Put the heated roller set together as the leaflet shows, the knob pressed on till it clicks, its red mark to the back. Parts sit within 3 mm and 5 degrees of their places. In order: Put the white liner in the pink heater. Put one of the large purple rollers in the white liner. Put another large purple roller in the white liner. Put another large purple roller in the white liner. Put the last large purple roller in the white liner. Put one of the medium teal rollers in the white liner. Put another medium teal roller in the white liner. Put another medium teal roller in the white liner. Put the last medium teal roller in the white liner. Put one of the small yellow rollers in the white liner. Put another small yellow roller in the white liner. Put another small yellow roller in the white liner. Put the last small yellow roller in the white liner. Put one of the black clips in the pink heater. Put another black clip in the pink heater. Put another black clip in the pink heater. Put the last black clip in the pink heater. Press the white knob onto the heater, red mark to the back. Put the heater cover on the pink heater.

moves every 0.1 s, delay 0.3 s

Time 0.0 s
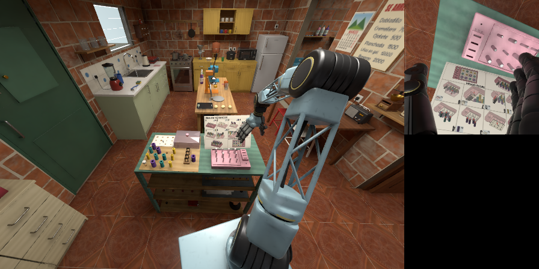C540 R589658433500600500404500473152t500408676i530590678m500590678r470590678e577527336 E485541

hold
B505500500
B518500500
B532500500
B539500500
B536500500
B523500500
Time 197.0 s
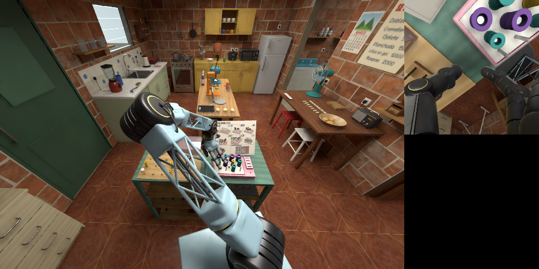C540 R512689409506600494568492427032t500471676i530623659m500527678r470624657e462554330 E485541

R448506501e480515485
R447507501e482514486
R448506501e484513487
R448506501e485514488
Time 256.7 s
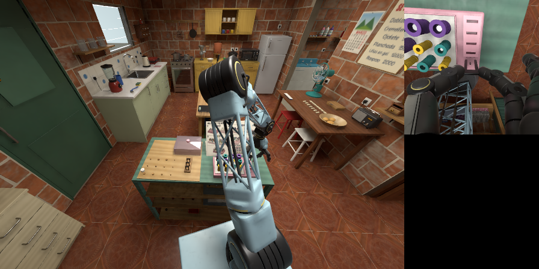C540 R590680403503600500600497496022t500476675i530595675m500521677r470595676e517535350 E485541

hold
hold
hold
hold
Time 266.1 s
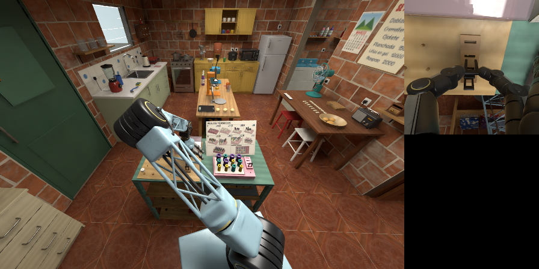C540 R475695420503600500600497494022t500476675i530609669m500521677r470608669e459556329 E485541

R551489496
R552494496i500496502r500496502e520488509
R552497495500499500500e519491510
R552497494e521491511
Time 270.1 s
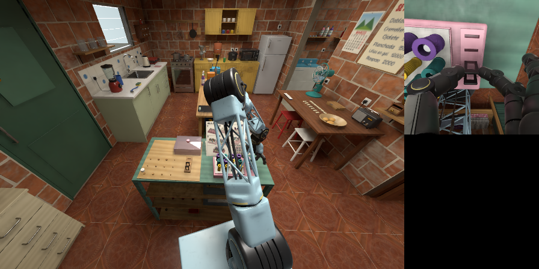C540 R590697409504600501600496497022t500476675i530595676m500521677r470594676e520546362 E485541

hold
hold
hold
Rt500512496i500499500m500481494
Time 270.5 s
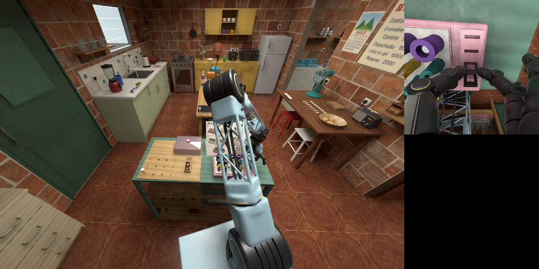C540 R590698409504600501600496497022t500476675i530595676m500521677r470594676e521546363 E485541

Rt500505499m500493498
Rt500499500i500501500m500500501
Ri500501500m500501500
Rt500499500
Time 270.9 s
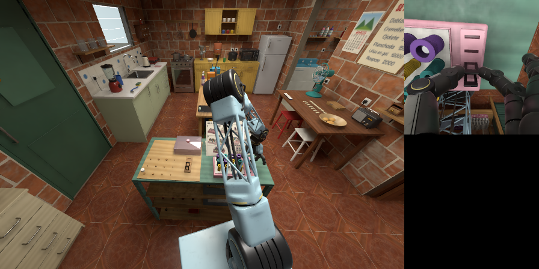C540 R590698409504600501600496497022t500476675i530595676m500521677r470594676e521546363 E485541

Rt500499500m500500499
Rt500497500m500502500
Rt500495500m500504500
hold
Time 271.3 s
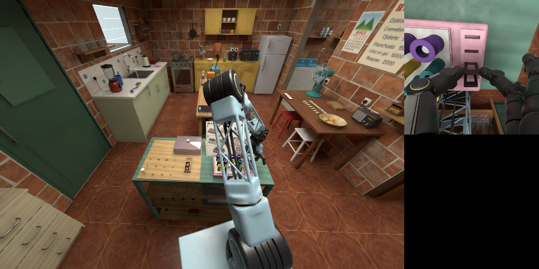C540 R590698409504600501600496497026t500474675i530596676m500524678r470594676e521546363 E485541

Ri500513493m500503500r500514493
R500499500i500520488m500502500r500520489
R500493500i500520487r500520488
R499484500i500515490m500501500r500516489
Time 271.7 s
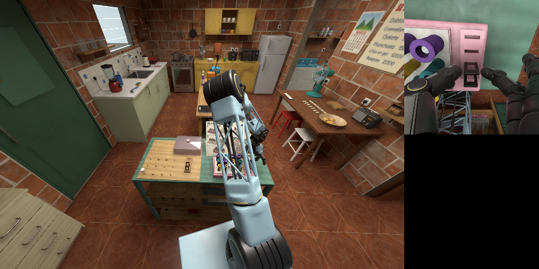C540 R590698409504600501600496497034t500470676i530596676m500527678r470595676e521546363 E485541

R494475499t500499500i500511492r500511491
R487471500i500507494r500507494
R475478500
R463487501i500502498r500503497
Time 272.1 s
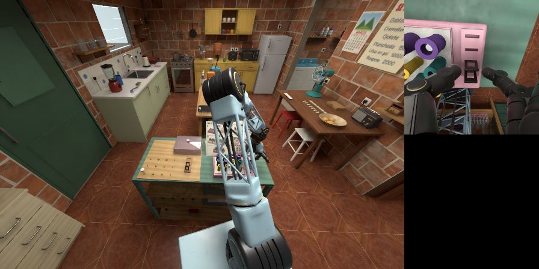C540 R590693409504600501600496497036t500469675i530619662m500529678r470620661e520545361 E485541

R454495501i500505496
R450500501499501500500e468499486
R449502501i500503497r500503497e468501486
R449503501r500503497e471501485
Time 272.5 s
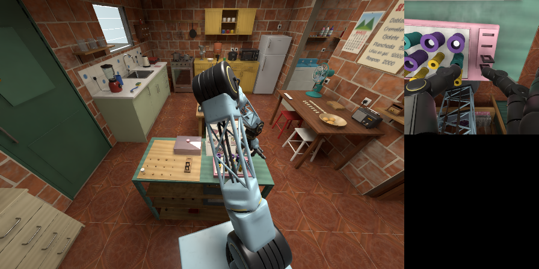C540 R577685410504600501600496497037t500469676i530621661m500529678r470620661e512538352 E485541

R449502501r500503497e472501484
R449502501500500501500r500507494e473501484
R449502501e474502484
R449502501r500508493
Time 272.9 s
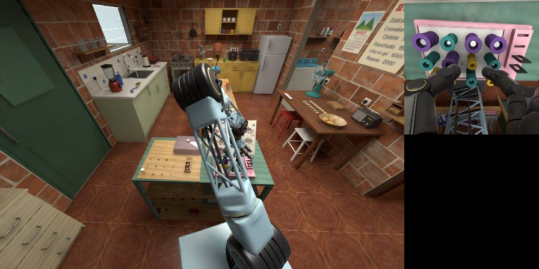C540 R555686410505600500600496496037t500469676i530625657m500529678r470618663e499538345 E485541

R449501501r500503497
R449502501
R449502501
R449502501e475507484
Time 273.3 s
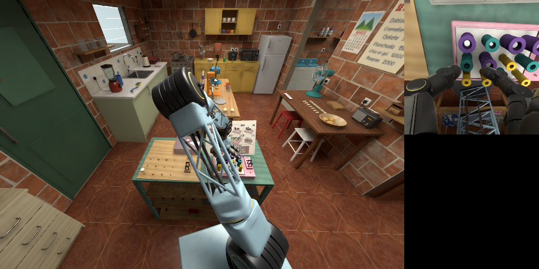C540 R532686410504600500600496496037t500469676i530625657m500529678r470625657e486539338 E485541

R449502501500501501500
R449502501
R449501501
R450502500
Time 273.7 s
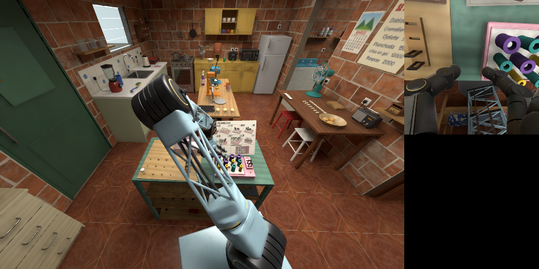C540 R509687410504600500600496496037t500469676i530625657m500529678r470625657e476541331 E485541

R451505501e478513488
R455508501
R465516501
R476523501
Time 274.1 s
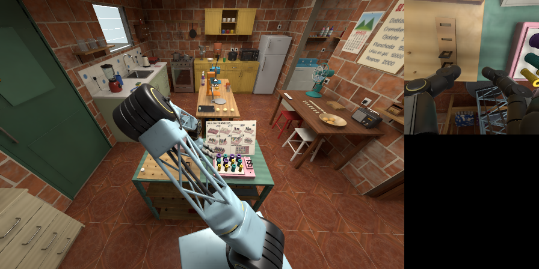C540 R487688411504600500600496495037t500469676i530625657m500529678r470625657e466545324 E485541

R488524501
R496518500
R500510500
R501503500
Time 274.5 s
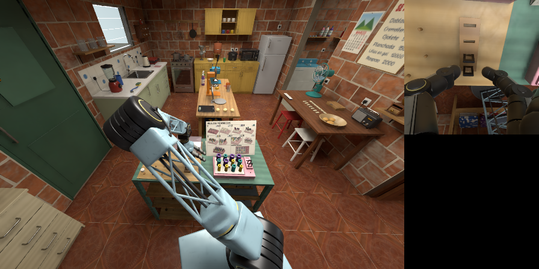C540 R473696411504600500600496495037t500468676i530625657m500529678r470625657e458552322 E485541

hold
hold
R500507500
R500515500
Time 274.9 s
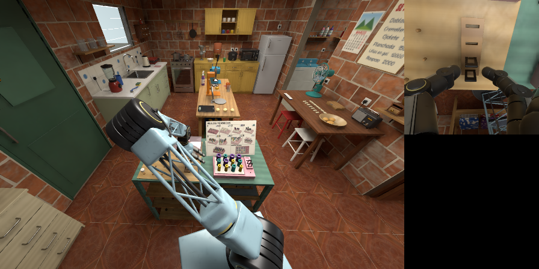C540 R473700411504600500600497495037t500468676i530625657m500529678r470625657e457555325 E485541

R501517500
R501514500
R501508500
hold
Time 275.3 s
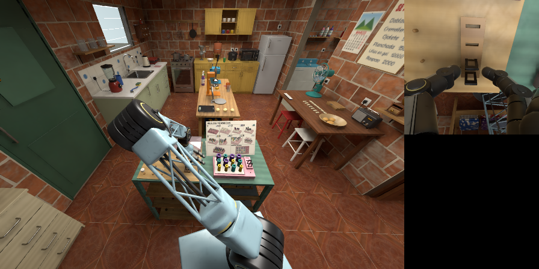C540 R473704411503600500600497495037t500468676i530625657m500529678r470625657e457556326 E485541

hold
hold
Rt500503500m500497500
Rt500506500m500496500
Rt500504500m500496500
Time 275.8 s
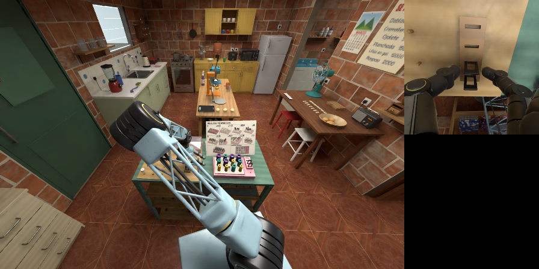C540 R473707411503600500600497495037t500468676i530625657m500529678r470625657e456558328 E485541

Rt500504500m500496500
Rt500504500m500496500
Rt500504500m500496500
Rt500499500m500499500
Rt500505498i500497503m500491497r500497503
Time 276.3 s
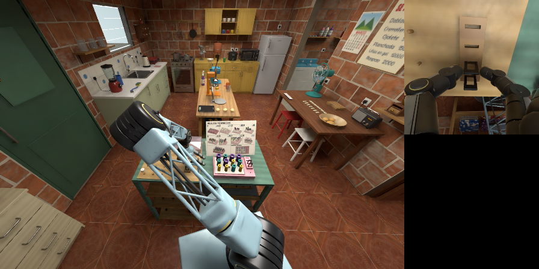C540 R473707411503600500600497495028t500473675i530625657m500525678r470625657e456558328 E485541

Rt500511496i500493506m500482493r500493506
Rt500516494i500493506m500476490r500493506
R500495500i500492506m500478491r500492506
R500487500i500492506m500477491r500492506e499495493
R501476499t500515495i500492506r500492506
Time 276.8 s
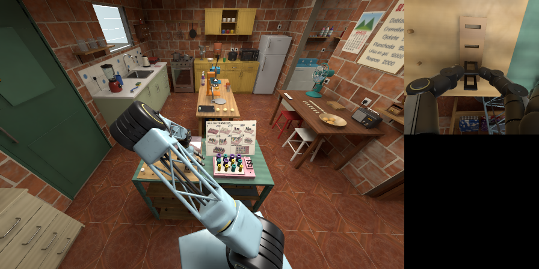C540 R473707411503600500600497495023t500475675i530620661m500521677r470621661e456558328 E485541

R504466499i500492505r500492505
R511460500i500492505r500492505
R521460502i500492505r500492505
R532467502i500492505r500492505
